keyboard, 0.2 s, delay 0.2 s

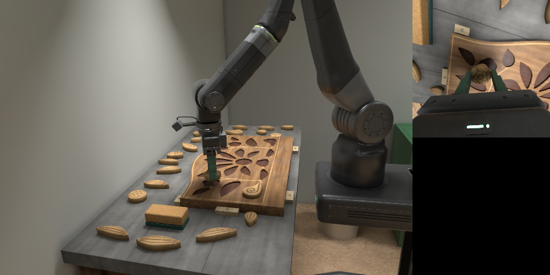R -9 390 852, 0 100 -1, -7 1 100, 45. Base. Camera 1259, -2 32 95, 100 7 0

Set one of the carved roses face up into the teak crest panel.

> a1 f2 w1 e1 x9
